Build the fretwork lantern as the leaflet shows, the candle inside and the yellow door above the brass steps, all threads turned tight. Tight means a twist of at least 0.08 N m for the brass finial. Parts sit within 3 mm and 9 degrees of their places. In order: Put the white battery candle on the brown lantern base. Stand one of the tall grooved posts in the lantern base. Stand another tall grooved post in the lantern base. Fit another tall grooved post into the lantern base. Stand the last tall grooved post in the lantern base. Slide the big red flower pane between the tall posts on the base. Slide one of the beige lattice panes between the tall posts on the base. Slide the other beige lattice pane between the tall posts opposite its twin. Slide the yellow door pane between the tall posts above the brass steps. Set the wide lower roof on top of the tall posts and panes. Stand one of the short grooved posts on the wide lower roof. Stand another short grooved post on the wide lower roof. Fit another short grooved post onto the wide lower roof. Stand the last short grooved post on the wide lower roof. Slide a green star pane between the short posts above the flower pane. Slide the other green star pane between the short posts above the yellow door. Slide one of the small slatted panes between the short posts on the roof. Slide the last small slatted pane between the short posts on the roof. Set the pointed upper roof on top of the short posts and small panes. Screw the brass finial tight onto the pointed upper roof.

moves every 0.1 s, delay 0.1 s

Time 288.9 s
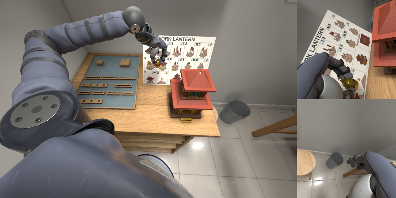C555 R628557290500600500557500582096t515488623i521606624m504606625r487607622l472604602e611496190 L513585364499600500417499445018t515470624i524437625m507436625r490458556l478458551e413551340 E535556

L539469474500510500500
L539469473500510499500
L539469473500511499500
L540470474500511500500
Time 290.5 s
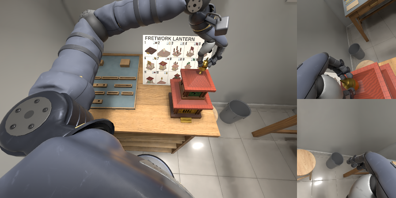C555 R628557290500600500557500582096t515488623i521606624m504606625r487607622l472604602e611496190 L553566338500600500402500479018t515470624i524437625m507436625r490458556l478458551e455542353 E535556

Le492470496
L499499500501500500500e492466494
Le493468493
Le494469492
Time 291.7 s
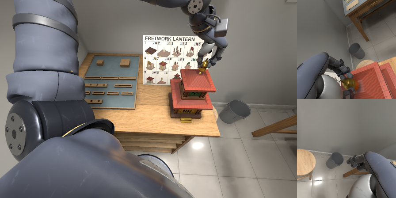C555 R628558290500600500557500582096t515488623i521606624m504606625r487607622l472604602e611496190 L553567338500600500402500479018t515470624i524437625m507436625r490458556l478458551e451505340 E535556

Lt501485496m499509496r500499500e505480486
hold
hold
hold
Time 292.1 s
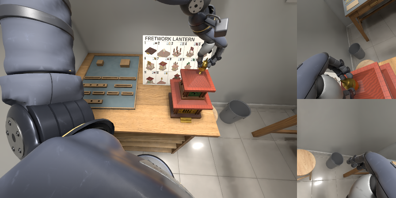C555 R628557290500600500557500582096t515488623i521606624m504606625r487607622l472604602e611496190 L553567338500600500402500479018t515470624i524437625m506437625r490458556l478458551e452497335 E535556

hold
L500503500
L500506499e501505504
L500508499e501508506
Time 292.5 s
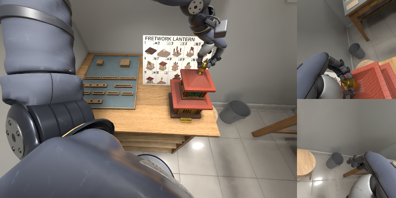C555 R628558290500600500557500582096t515488623i521606624m504606625r487607622l472604602e611496190 L553568338500600500402500479018t515470624i524437625m506437625r490457556l478458551e452497335 E535556

L500508500e501508506
L500508501e501508505
L500507500e500508505
hold
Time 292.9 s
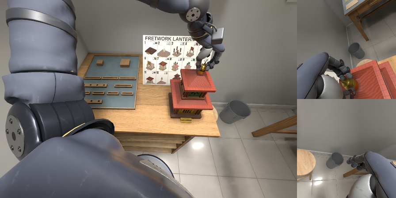C555 R628557290500600500557500582096t515488623i521606624m504606625r487607622l472604602e611496190 L553571338500600500402500479018t515470624i524437625m506437625r490457556l478458551e453500337 E535556

hold
hold
L500501500500507500500
L500501500500516500500
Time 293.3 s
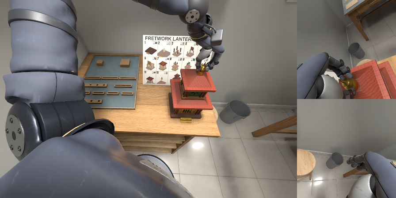C555 R628557290500600500557500582096t515488623i521606624m504606625r487607622l472604602e611496190 L553571338500600500402500480018t515470624i524437625m506437625r490457556l478458551e453501338 E535556

L501501499499529501500e496545525
L501501500499539501500e501564530
L500501502500545500500
L499501501500548500500
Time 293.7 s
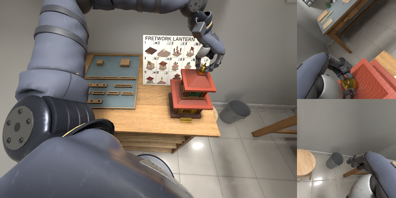C555 R628557290500600500557500582096t515488623i521606624m504606625r487607622l472604602e611496190 L554571338499600500403499526018t515470624i524438625m506437625r490457556l478458551e452518347 E535556

L500501499500538500500
L501501499499518500500
hold
L500500499500500500500
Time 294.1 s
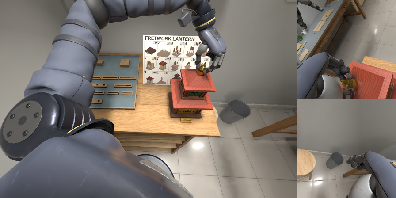C555 R628557290500600500557500582096t515488623i521606624m504606625r487607622l472604602e611496190 L553571338500600500423500564017t516470624i524438625m506437625r490457556l478458551e458530351 E535556

L500500499
Lt500485496m500508497
L500501500t500493498i499503499m500504499
L500501500t501500500i500499500m500499500
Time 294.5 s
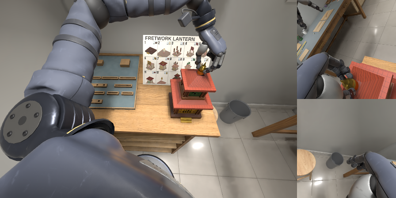C555 R628557290500600500557500582096t515488623i521606624m504606625r487607622l472604602e611496190 L553571338500600500423500564018t516470624i524438625m506437625r490457556l478458551e459530351 E535556

Lt500501500i500498500m500498500
Lt500502500i500497500m500497500
Lt500503500i500496500m500496500
Lt500506500i500494500m500495500r500501502l500501501
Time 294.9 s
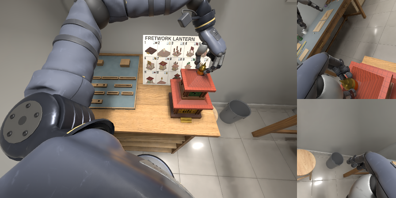C555 R628557290500600500557500582096t515488623i521606624m504606625r487607622l472604602e611496190 L553572338500600500423500564023t516473624i524435625m506434625r490457556l478458551e459530351 E535556

Lm500495500r500503503l501503503
Li500497500r500502506l501502505
Ll500500504
Lr500500503l500500503
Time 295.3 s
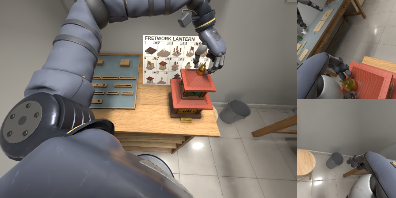C555 R628557290500600500557500582096t515488623i521606624m504606625r487607622l472604602e611496190 L554572338500600500423500564033t515478624i524430625m506429625r490460561l479461555e459530351 E535556

Lr500500502
Lm501500500r500500502l500500502
L500501500r500500502l501500502
L500503500r500500502
L500505500
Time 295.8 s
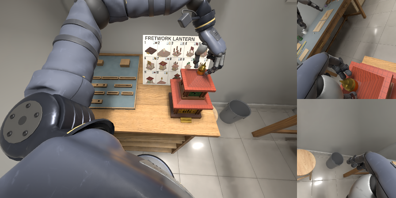C555 R628557290500600500557500582096t515488623i521606624m504606625r487607622l472604602e611496190 L554572338500600500423500564034t515478624i524429625m507429625r490460565l479461559e459530351 E535556

L500505500
L500504500500487500500
L499502500500468500500
L499500499500457500500e477469491
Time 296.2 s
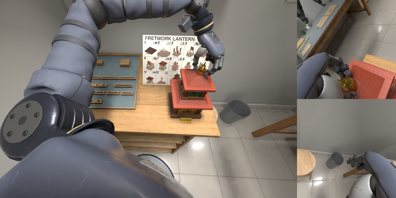C555 R628557290500600500557500582096t515488623i521606624m504606625r487607622l472604602e611496190 L554574338499600500415499552034t515478624i524429625m507429625r490460566l479461559e457530350 E535556

L499499499500457500500
L500498499500459500500e493460485
L501499499500460500500
L501500500500460500500
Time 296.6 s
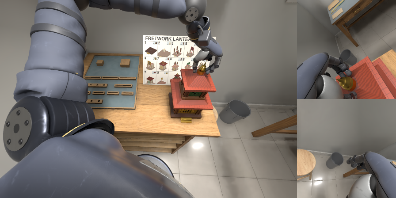C555 R628557290500600500557500582096t515488623i521606624m504606625r487607622l472604602e611496190 L554574338499600500400499493034t516478624i524429625m507429625r490460566l479461559e451516346 E535556

L500500500500458500500e515474486
L500499500500455500500e522486493
L500499500500453499500
L501500500501450499500
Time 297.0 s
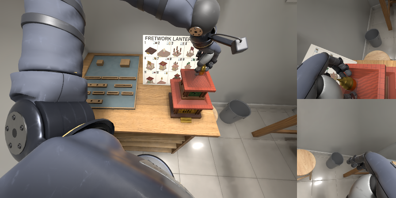C555 R628557290500600500557500582096t515488623i521606624m504606625r487607622l472604602e611496190 L553574338499600499424499435034t516478624i524429625m507429625r490460566l479461559e457505341 E535556

L501500500501448500500e546482480
L501500499500448500500
L501500499499448500500e547492480
L500500500499447501500e545505488
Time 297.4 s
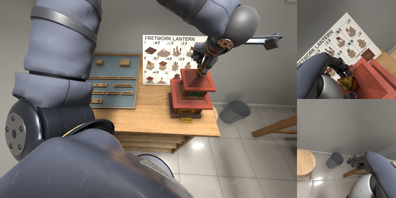C555 R628557290500600500557500582096t515488623i521606624m504606625r487607622l472604602e611496190 L553574338501600500489500401034t516478624i524429625m507429625r490460566l479461559e474499334 E535556

L499500500500447501500
L500501499500448500500
L500501499500453500500e531508487
L500501499499472500500
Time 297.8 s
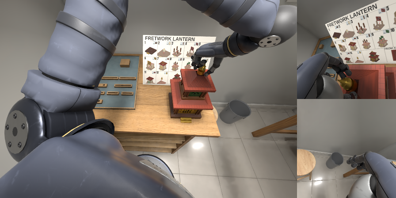C555 R628557290500600500557500582096t515488623i521606624m504606625r487607622l472604602e611496190 L554574338501600500561500421034t516478624i524429625m507429625r490460566l479461559e492502329 E535556

hold
L499499500500499500500
Lt499495500i500504500m500504500
hold
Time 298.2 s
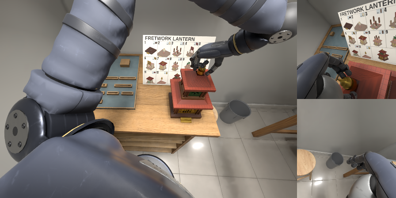C555 R628557290500600500557500582096t515488623i521606624m504606625r487607622l472604602e611496190 L554574338500600500574500432034t515478624i524429625m507429625r490460566l479461559e496503327 E535556

Lt500494499i499502500m500502500
Lt500497500i500503500m500503500
Lt500496500i500504500m500504500
Lt500502500
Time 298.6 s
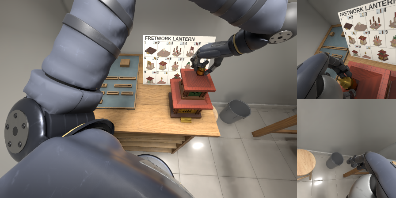C555 R628557290500600500557500582096t515488623i521606624m504606625r487607622l472604602e611496190 L554574338500600500573500432024t515473624i524433625m507433625r490460566l479461559e496503327 E535556

Lt500498500i500501500m499500500
Lt501489497i499503499m499503499r500500499l500500499
Lt502481495i499506498m499506497r500500497l500500497
Lt502480494i499508498m500508497
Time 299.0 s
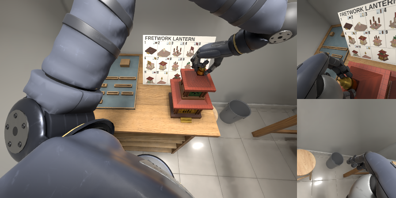C555 R628557290500600500557500582096t515488623i521606624m504606625r487607622l472604602e611496190 L554574338500600500573500432022t515472624i524435625m506435625r490460565l479461559e496503327 E535556

L499500500i499509497m500508497r500500497l501499497
Li498510497m500509497r500500497
Lt502481494l501499498
L500501500r500500497l500500498
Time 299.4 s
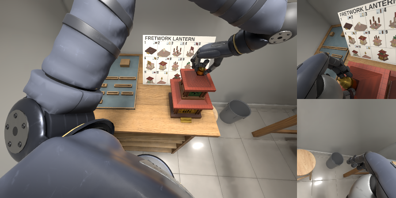C555 R628557290500600500557500582096t515488623i521606624m504606625r487607622l472604602e611496190 L554574338500600500573500432020t515471624i524435625m506436625r490460561l479460555e496503327 E535556

L500501500500505500500
L499501500500523500500r500499497l500500498
L499501500499542500500e474489508
L499501500499551500500
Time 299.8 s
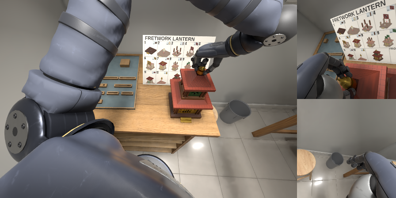C555 R628557290500600500557500582096t515488623i521606624m504606625r487607622l472604602e611496190 L553574338500600500556500417020t515470624i523435625m506436625r490460558l479460553e494502328 E535556

L499501500500552500500r500499499l500499499
L500501500500551500500e458501518
L500501500500552500500
L500501500500552500500t500481494r499499499l500499499e453513520
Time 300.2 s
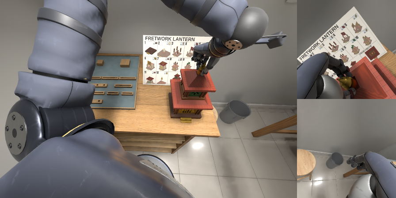C555 R628557290500600500557500582096t515488623i521606624m504606625r487607622l472604602e611496190 L554574338500600499483499402020t516470624i523435625m506436625r490459557l478459552e478500334 E535556

L500501500500551500500
L500501500500549500500e459522517
L500501500500548500500
L500501500499545500500
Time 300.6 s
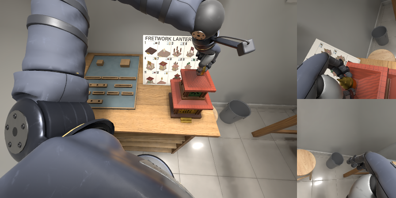C555 R628557290500600500557500582096t515488623i521606624m504606625r487607622l472604602e611496190 L554574338499600500420500440020t515470624i523435625m506436625r490458556l478458551e459507342 E535556

L501501500499542500500
L501501500500541500500e490536514
L501501500500542500500e499548516
L501501500500543500500e509557516
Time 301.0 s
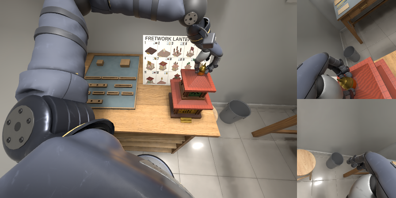C555 R628557290500600500557500582096t515488623i521606624m504606625r487607622l472604602e611496190 L554574338500600500400500498020t515470624i523435625m506436625r490458556l478458551e451520347 E535556

L500501500500546501500e519549511
L500501500500548501500
L500501499499533500500
L501501499499514500500
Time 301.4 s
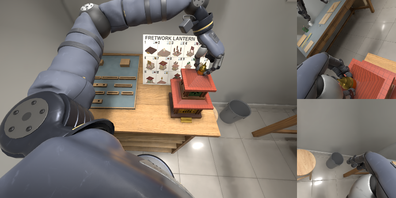C555 R628557290500600500557500582096t515488623i521606624m504606625r487607622l472604602e611496190 L554574338500600501420500559020t515470624i523435625m506436625r490458556l478458551e457538352 E535556

hold
hold
hold
Lt500485496i499507498m500506498r500499500
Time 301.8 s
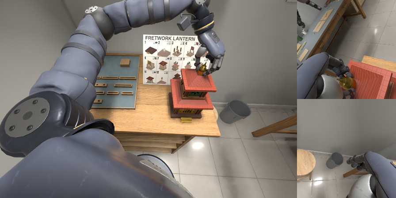C555 R628557290500600500557500582096t515488623i521606624m504606625r487607622l472604602e611496190 L554574338500600500423500564020t515470624i523435625m506436625r490458556l478458551e460540352 E535556

Lt500494498i500503499m500502499
Lt500501500i500499500m500499500r500501500
Lt500502500i500498500m500498500r500501500
Lt500502500i500497500m500497500
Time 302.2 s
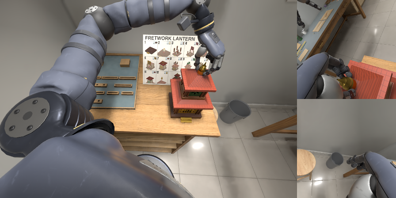C555 R628557290500600500557500582096t515488623i521606624m504606625r487607622l472604602e611496190 L554574338500600500423500564023t515473624i524434625m506435625r490458556l478458551e460540352 E535556

Lt500503500i500496500m500496500
Lt500505500m500496500r500501504l500501501
Lt500503500i500498500m500497500l501502505
Lt500502500i500499500r500501507l500502504
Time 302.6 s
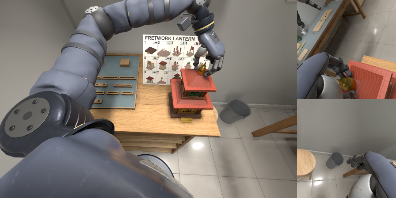C555 R628557290500600500557500582096t515488623i521606624m504606625r487607622l472604602e611496190 L554574338500600500423500564031t515477624i524430625m506430625r490459558l478459551e460540352 E535556

Li500499500l501502504
L499499500r500500504l501501504
Lr500500502l501500504
L500499500500498500500r500500502
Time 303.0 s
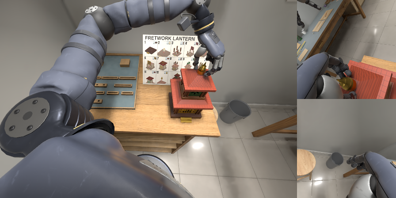C555 R628557290500600500557500582096t515488623i521606624m504606625r487607622l472604602e611496190 L553574338500600500423500564033t515478624i524429625m506429625r490460564l479461558e460540352 E535556

L500500500500481500500
L500500500501462500500e475483498
L499499500500455500500e476474496
L499498499500455499500
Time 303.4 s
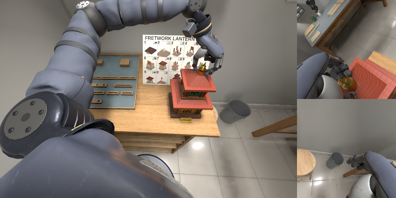C555 R628557290500600500557500582096t515488623i521606624m504606625r487607622l472604602e611496190 L554574338499600501405499532033t515478624i524429625m506429625r490460566l479461559e455537352 E535556

L500500499500456500500
L501500500500456500500e502475494
L501500500500456500500e511470492
L500499500500453499500
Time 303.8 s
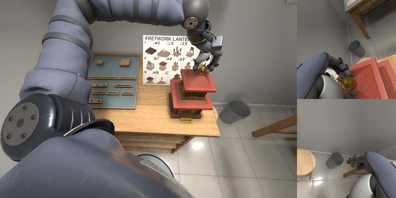C555 R628558290500600500557500582096t515488623i521606624m504606625r487607622l472604602e611496190 L553574338499600500405499468033t515478624i524429625m506429625r490460566l479461559e451526349 E535556

L500499499500451499500e531474490
L501500500500449500500
L501500500500448500500e546480486
L501500500500447500500
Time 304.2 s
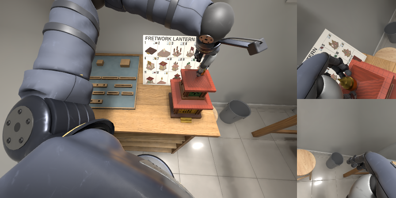C555 R628557290500600500557500582096t515488623i521606624m504606625r487607622l472604602e611496190 L554574338500600500450500413033t515478624i524429625m506429625r490460566l479461559e463515346 E535556

L500499500500447500500e548489483
L500500499499447501500e546493482
L500501499499447501500e543490477
L500501499500448501500e539493477
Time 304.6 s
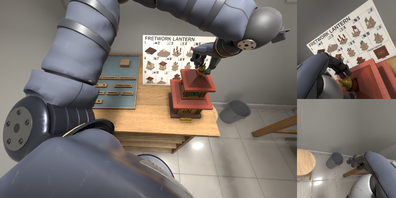C555 R628557290500600500557500582096t515488623i521606624m504606625r487607622l472604602e611496190 L554574338500600499525499403033t515478624i524429625m506429625r490460566l479461559e482510339 E535556

L500499500500450500500e533493478
L500500499500467500500
hold
hold
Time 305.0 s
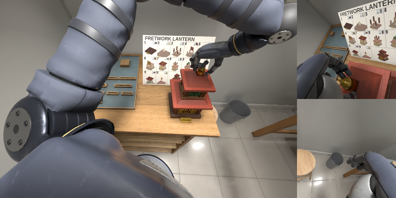C555 R628557290500600500557500582096t515488623i521606624m504606625r487607622l472604602e611496190 L553574338500600500575500433033t515478624i524429625m506429625r490460566l479461559e495507330 E535556

Lt500497500i500502500m501502500
L500500500500500500500t500490500i500510500m501509500
Lt500495499i500501500m500501500
L500500500t501489498i499504499m500504499r500500498l500500498
